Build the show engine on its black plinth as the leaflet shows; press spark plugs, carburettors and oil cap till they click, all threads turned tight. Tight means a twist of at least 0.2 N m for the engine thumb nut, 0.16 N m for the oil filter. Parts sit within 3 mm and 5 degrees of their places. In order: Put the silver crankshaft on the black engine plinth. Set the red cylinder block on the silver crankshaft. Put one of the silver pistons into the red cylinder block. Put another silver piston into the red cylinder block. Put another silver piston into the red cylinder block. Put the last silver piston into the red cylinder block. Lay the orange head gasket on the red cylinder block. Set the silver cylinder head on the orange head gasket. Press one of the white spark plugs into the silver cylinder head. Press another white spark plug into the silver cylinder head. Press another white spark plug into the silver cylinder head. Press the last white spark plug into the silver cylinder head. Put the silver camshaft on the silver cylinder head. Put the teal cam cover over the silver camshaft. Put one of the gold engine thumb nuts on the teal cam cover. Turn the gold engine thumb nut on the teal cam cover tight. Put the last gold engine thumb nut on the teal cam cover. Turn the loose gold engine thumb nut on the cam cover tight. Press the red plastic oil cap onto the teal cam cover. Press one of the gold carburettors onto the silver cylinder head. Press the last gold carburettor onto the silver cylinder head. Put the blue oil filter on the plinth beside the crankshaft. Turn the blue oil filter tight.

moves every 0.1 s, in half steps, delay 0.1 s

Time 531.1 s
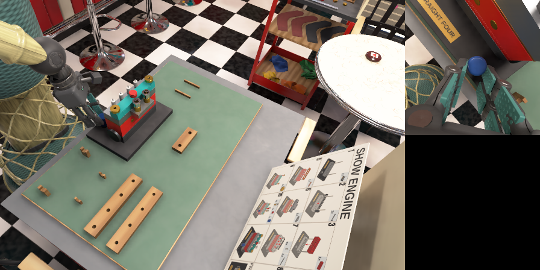C553 R434664386527596499497500400026e355519338

R505500517503588501500
R507500517502596499500e544464616
R511500517500600500500e546474613
R516500513500602500500e542486595
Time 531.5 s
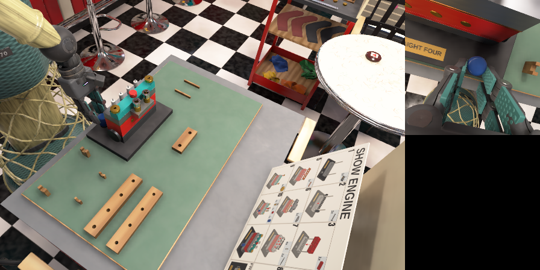C553 R435664390520596483435500424026e364512362

R519500509502602499500e539496577
R519500505502600499500
R519500503501600497500
R518500501501596497500
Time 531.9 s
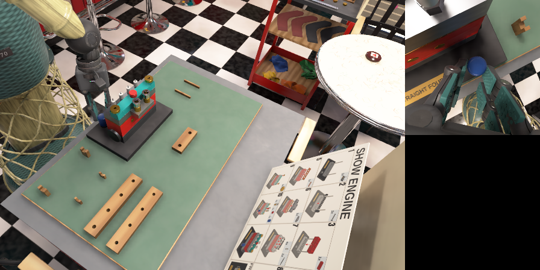C553 R439664392503596474401500489027e373512376

R512500497501562497500
R504500498502524499500
hold
hold
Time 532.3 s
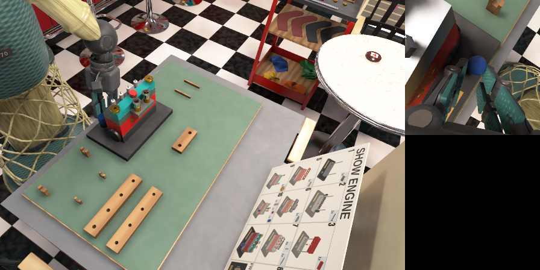C553 R441664392494597475403500525026e375513378

R500500500500500500510
R500500500500500500508
hold
R500500500
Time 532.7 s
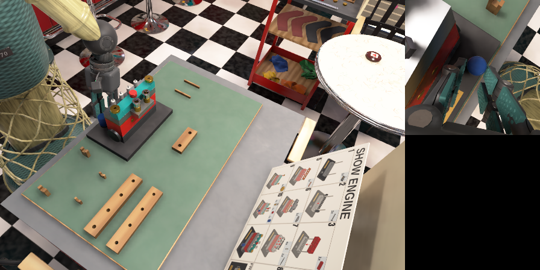C553 R441664392494597475403500525034e375513378

hold
hold
R500482500
R500464500
R498446501
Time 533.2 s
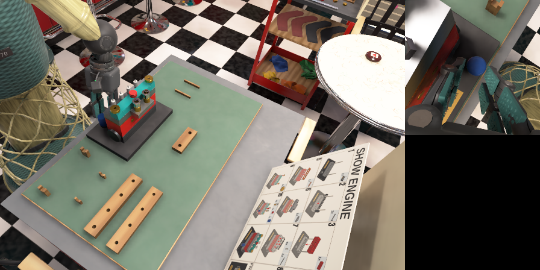C553 R441662392494597475403500525034e372512377

R498440501
R500436500
R500436500
R500436500
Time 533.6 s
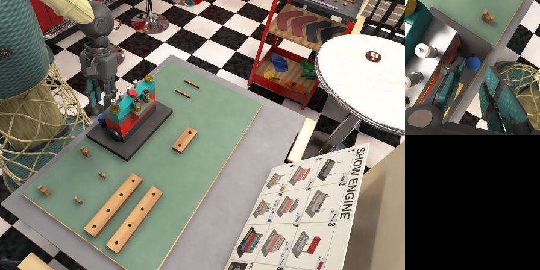C553 R441649392494597475403500525034e363506375

R500438500
R498438501e462490462
R492436501e460494452
R478428500
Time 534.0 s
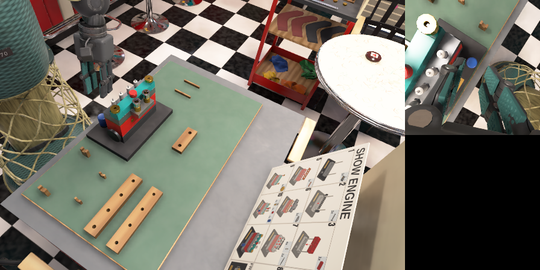C553 R440635392494597475403501525034e355504368

R466420501500500500540e435480469
R454416504500500500540e430490443
R452422500500500500540e434498437
R464444496501500502520e451498460
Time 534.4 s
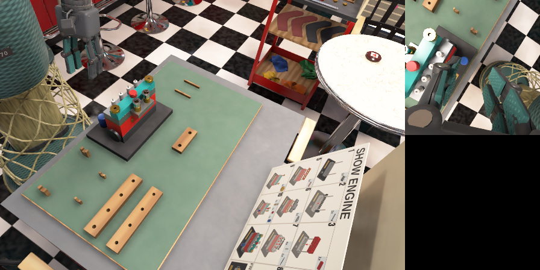C553 R432617392495597475403501525072e340501358

R477466501
R492484506
hold
R499502498
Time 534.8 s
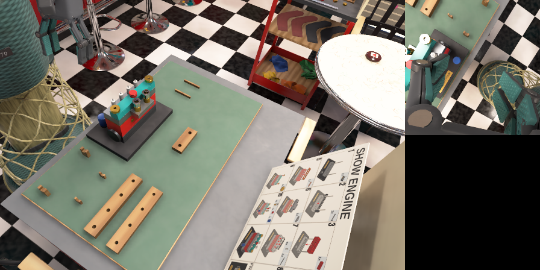C553 R428610392494597475403501525080e336500357

R499502498
hold
hold
hold
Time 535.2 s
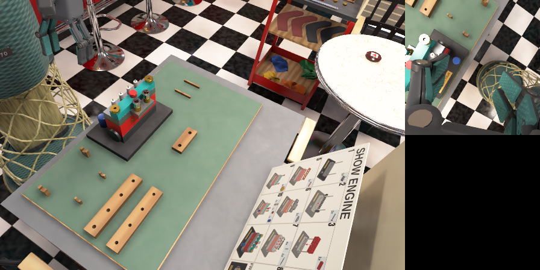C553 R428611392494597475403500525080e336500357

hold
hold
hold
hold
